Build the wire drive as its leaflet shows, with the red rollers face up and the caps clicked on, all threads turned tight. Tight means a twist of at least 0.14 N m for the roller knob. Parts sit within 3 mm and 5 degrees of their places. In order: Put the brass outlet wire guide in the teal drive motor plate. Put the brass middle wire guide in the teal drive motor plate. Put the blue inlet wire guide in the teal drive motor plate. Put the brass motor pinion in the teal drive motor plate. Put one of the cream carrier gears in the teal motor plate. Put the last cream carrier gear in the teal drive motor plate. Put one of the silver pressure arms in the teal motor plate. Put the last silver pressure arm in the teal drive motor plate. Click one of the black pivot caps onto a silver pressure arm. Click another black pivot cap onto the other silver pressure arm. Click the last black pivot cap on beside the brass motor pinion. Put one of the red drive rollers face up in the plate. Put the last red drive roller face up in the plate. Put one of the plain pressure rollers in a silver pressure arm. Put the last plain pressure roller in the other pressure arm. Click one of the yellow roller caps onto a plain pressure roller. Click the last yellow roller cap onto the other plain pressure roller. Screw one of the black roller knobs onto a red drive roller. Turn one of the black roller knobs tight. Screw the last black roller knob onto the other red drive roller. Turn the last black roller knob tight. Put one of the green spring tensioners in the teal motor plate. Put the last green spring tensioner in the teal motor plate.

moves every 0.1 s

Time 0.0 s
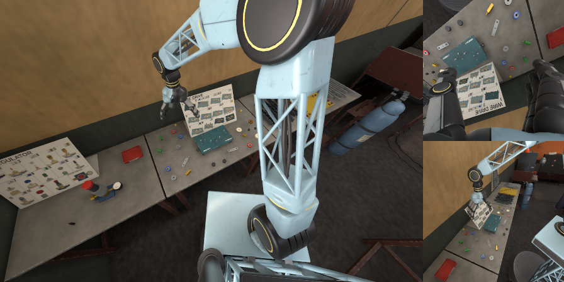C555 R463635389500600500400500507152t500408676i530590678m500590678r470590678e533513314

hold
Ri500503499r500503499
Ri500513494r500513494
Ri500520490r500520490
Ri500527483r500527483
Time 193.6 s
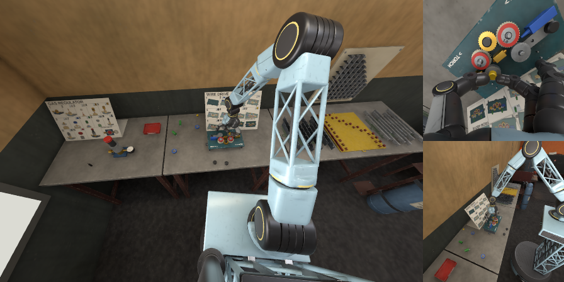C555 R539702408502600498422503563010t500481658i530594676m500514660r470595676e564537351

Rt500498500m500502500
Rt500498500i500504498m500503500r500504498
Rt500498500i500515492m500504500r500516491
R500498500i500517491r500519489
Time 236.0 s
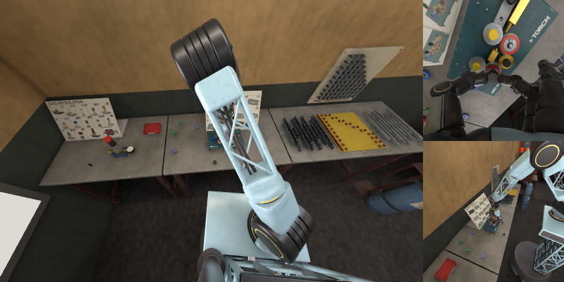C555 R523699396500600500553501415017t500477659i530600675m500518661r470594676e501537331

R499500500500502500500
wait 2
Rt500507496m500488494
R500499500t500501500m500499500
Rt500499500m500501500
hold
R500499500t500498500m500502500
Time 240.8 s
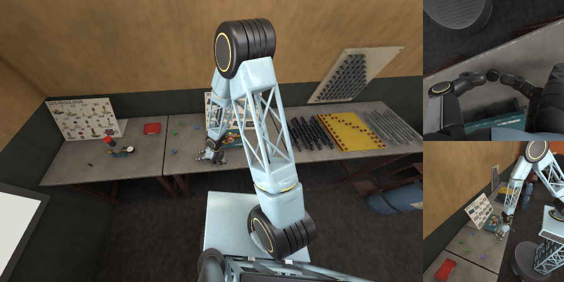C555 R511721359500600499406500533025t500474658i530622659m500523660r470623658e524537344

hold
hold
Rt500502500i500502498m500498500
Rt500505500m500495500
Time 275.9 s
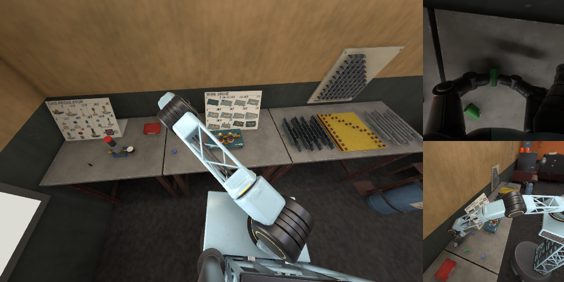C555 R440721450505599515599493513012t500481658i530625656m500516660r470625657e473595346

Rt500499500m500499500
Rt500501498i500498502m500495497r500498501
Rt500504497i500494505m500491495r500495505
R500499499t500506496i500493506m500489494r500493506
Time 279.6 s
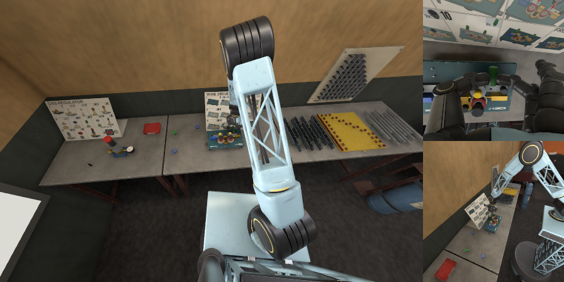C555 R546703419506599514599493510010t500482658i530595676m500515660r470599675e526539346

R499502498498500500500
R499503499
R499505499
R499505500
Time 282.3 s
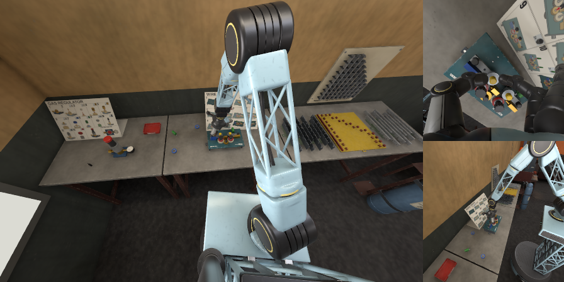C555 R515697408494599515554490583019t500478658i530624657m500520660r470625657e529530339

R460503492502457500500
R461502494502457500500
R461502495501457500500
R461503497501456499500
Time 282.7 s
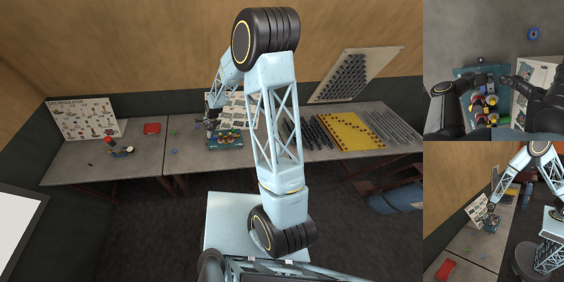C555 R498698406487598512494487599019t500478658i530624657m500520660r470625657e534532342

R461503500502456499500
R461502502502456499500
R462502504502456499500
R462503506502456498500
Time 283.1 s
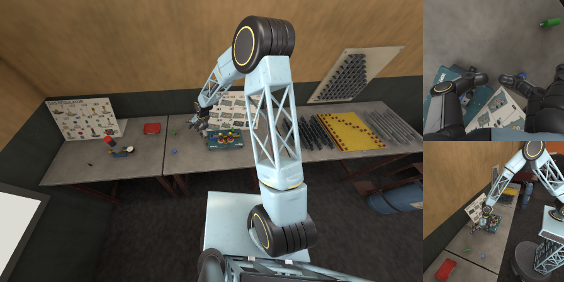C555 R481699406485599505435486574019t500478658i530624657m500520660r470625657e536538348

R461503507502456498500
R460503509502456497500
R461502511503457497500
R460502513503457497500
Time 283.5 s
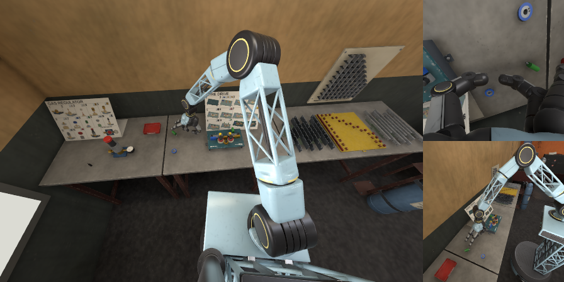C555 R465700410488599500403488519019t500478658i530624657m500520660r470625657e534548356

R459503514503458497500
R459504515503459497500
R457505515503460497500
R455506516503462496500
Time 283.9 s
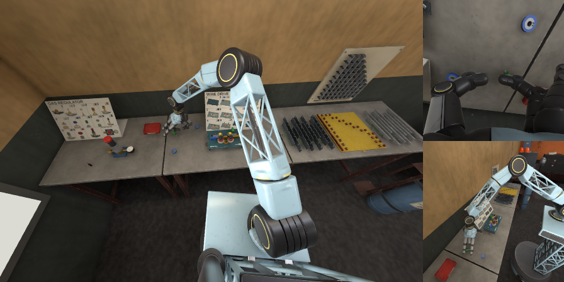C555 R450702416493600498406493467019t500478658i530624657m500520660r470625657e528561363

R456510516503466496500
R459514514503471497500
R469519511502478498500
R479521508502484499500
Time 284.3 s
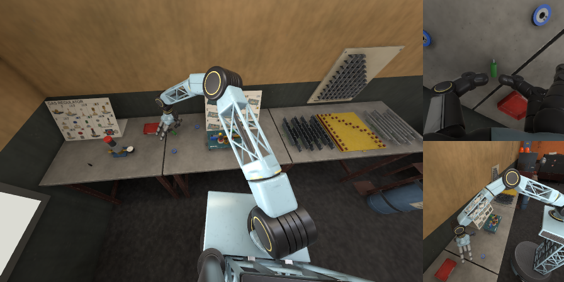C555 R433709422500600499430499428019t500478658i530624657m500520660r470625657e516578367

R489519504502491500500
R496513501
R500506499
R501502500500500500500
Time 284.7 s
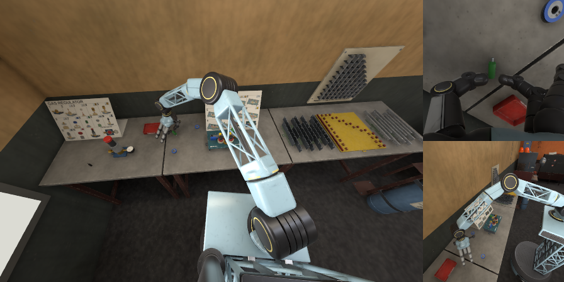C555 R430714422500600500434500424019t500478658i530624657m500520660r470625657e512583368

hold
R500500500
R500500500
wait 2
R501506500
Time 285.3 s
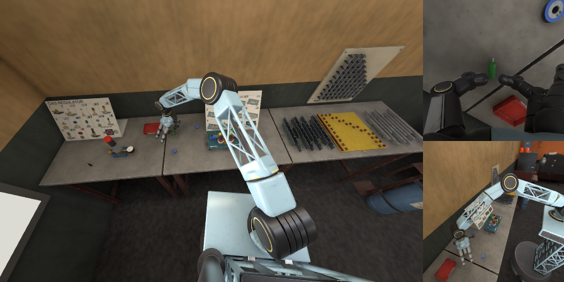C555 R430714423500600500435500424019t500478658i530624657m500520660r470625657e512584368

R501513501
R501516501
R501515501
R501511500
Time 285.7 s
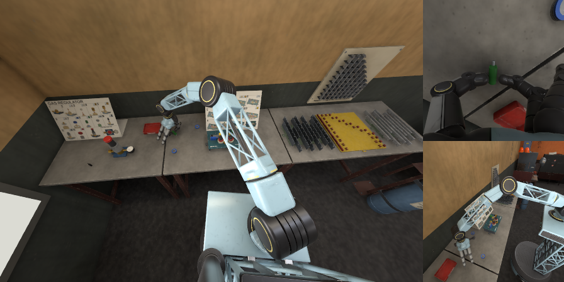C555 R431720423500600500435500424019t500478658i530624657m500520660r470625657e511588369

R500507500
R500503500
hold
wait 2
Rt500504500m500496500
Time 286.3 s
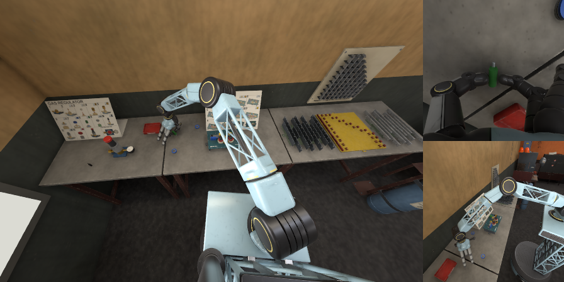C555 R431721423500600500435500424019t500478658i530624657m500520660r470625657e511589369

Rt500505500m500495500
Rm500495500
Rt500504500m500494500
Rt500501498i500499501m500496497r500499501
Rt500503497i500494505m500492495r500495504
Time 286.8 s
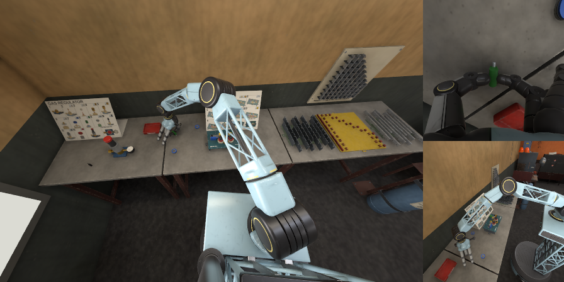C555 R431721423500600500435500424011t500482659i530624657m500516661r470625657e511589369

Rt500505496i500493506m500490493r500493506
Rt500503498i500492506m500495497r500493506
R500495500t500504498i500492506m500494497r500492506
R501489500t500505498i500492506m500493497r500493505
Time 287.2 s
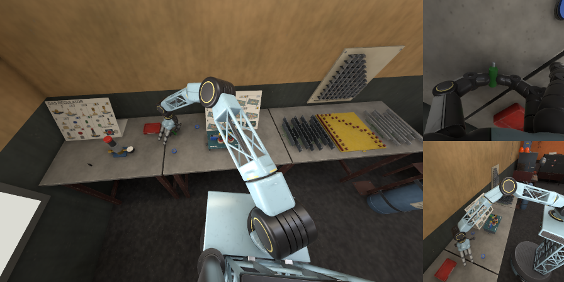C555 R431721423500600500435500424010t500481658i530615664m500515660r470616664e511589369

R510482499500502500500i500492505m500492496r500495504
R527478497500505500500t500506497i500492505m500491496r500494504
R544477496500509500500i500492505m500490496
R557479495500513500500t500507497i500492504m500489495r500497502
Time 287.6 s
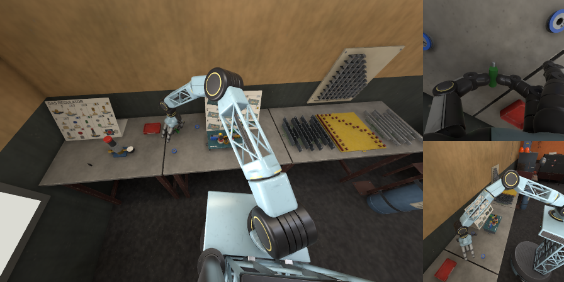C555 R438714422500600500431500428010t500482658i530607670m500515660r470609669e519577368

R562482494500517500500t500508496i500492504m500488494r500496502
R565485494499519500500i500493503r500495503
R564485493499520500500
R564486494499520500500i500497502r500495503e538469491
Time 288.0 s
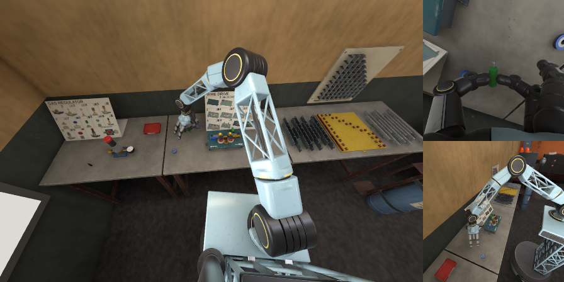C555 R467706420500600501413500450010t500482658i530597675m500515660r470604672e534560364

R563486494499520500500
R564487494499520499500
R562488494499518499500
R559490494499515500500
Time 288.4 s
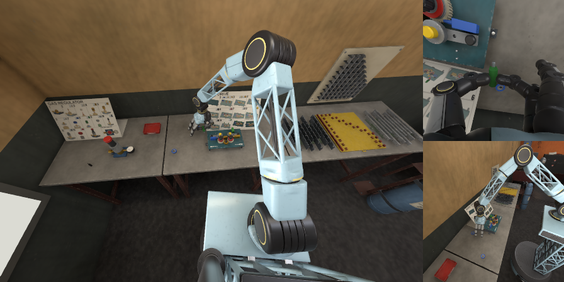C555 R493701417500600501403500476010t500482658i530596676m500515660r470600674e548548359

R553495495499511500500
R543500496499508499500
R527505497499505499500
R513508499
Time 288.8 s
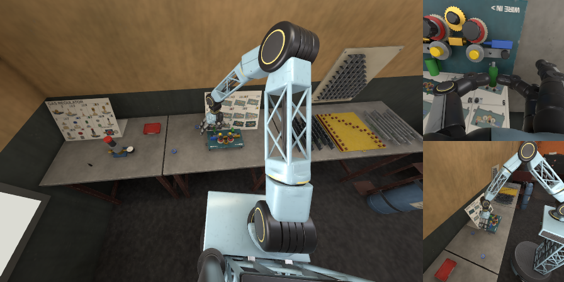C555 R511701416500600500401500489010t500482658i530595676m500515660r470600674e558544356

R504508499
R500505500
R500502500
R500501500
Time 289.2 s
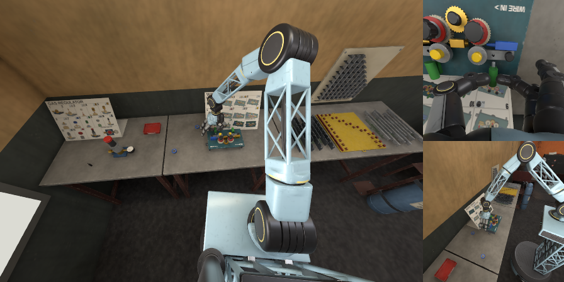C555 R512703416500600500401500489010t500482658i530595676m500515660r470600674e558545357

R500501500
hold
hold
hold
hold
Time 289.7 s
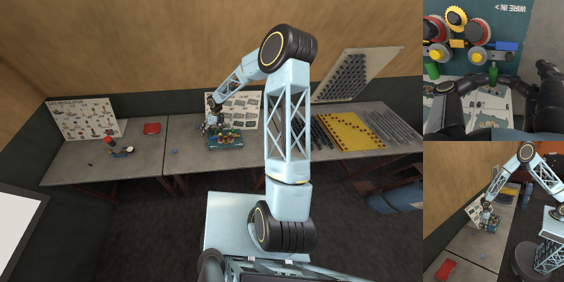C555 R512703416500600500401500489010t500482658i530595676m500515660r470600674e557545357

R501502499500500501500
R501504499500500502500
R502505499500500502500
R501504500
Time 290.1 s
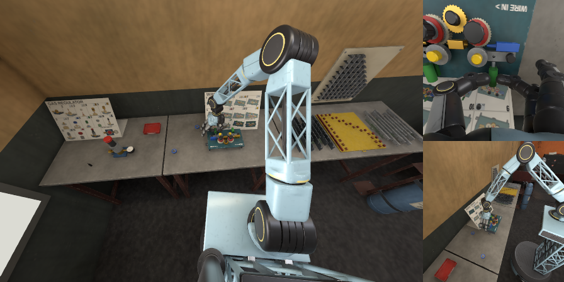C555 R512705415498600500401498489010t500482658i530595676m500515660r470600674e559546358

R500504500
R500504500
R500504500
R500504500
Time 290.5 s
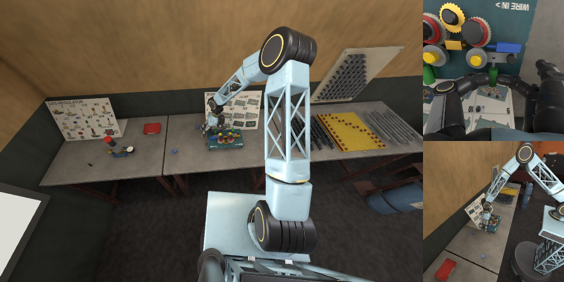C555 R512707415498600500401498489010t500482658i530595676m500515660r470600674e559547359

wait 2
Rt500506497i500499500m500491496
R500500500t500502499m500497499
Rt500499500i500501500m500501500
Ri500501500
R500500500t500499500m500501500
R500498500t500498500m500501500
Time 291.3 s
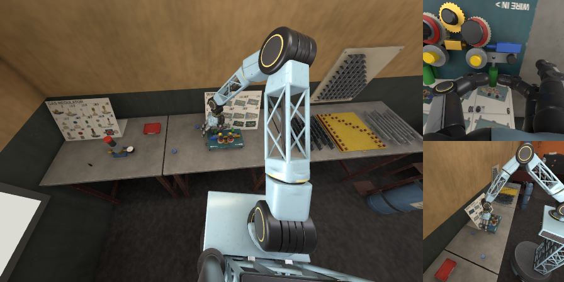C555 R512707415498600500401498489012t500481658i530596676m500516660r470600674e559547359

R500493500t500496500m500503500
R501486498t500493500i500509495m500507500r500508495
R506476493t500492500i500517490m500509500r500514491
R512467487t500495500i500519489r500515490
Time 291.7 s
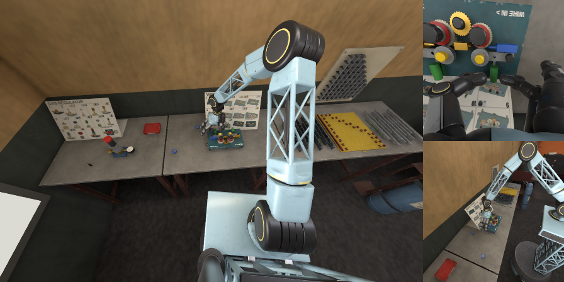C555 R514699413498600500401498489026t500474658i530607670m500523660r470610669e560543356

R520460478i500518488r500514490
R525458470i500512491m500501500r500511491
R527462468i500507494r500508493
R525467471i500504496
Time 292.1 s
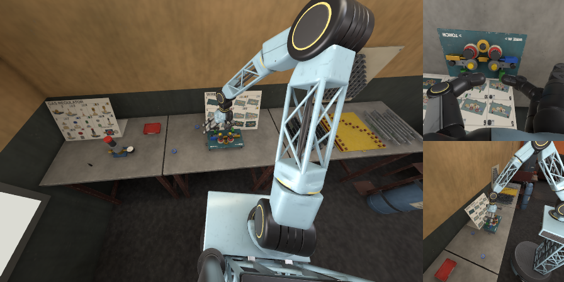C555 R524683402498600501401498489030t500472658i530622659m500526660r470623659e567528341

R522475475
R518483479i500503497
R513493485i500505496
R507501492
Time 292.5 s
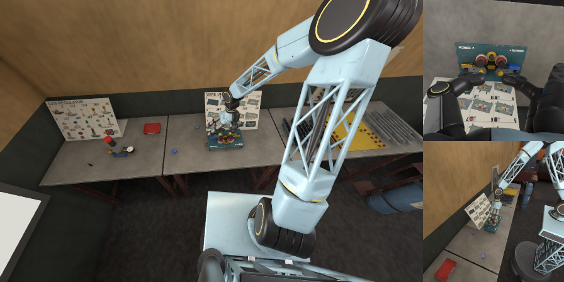C555 R531677394498600500401498489030t500472658i530623659m500526660r470624657e572520331

Ri500503497
R501502499
hold
hold
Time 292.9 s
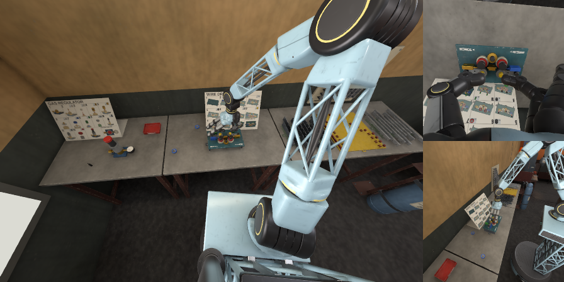C555 R531678394498600500401498489030t500472658i530624657m500526660r470624657e572520331

hold
hold
hold
hold
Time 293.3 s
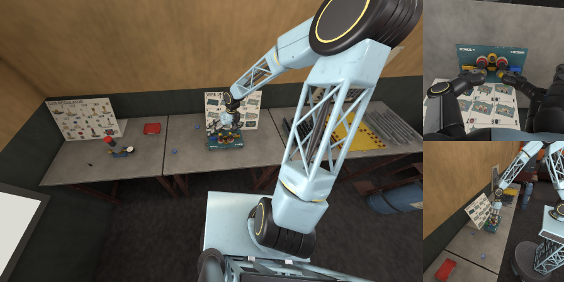C555 R531678394498600500401498489030t500472658i530625657m500526660r470624657e572520331

hold
hold
hold
hold
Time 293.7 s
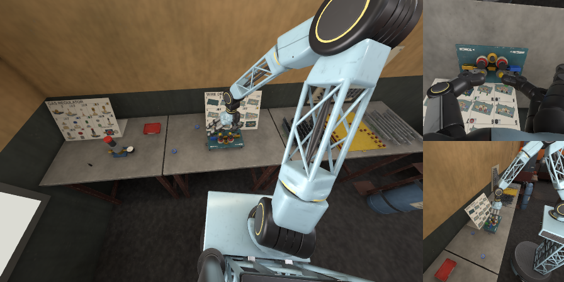C555 R531678394498600500401498489030t500472658i530625657m500526660r470624657e572520331

done
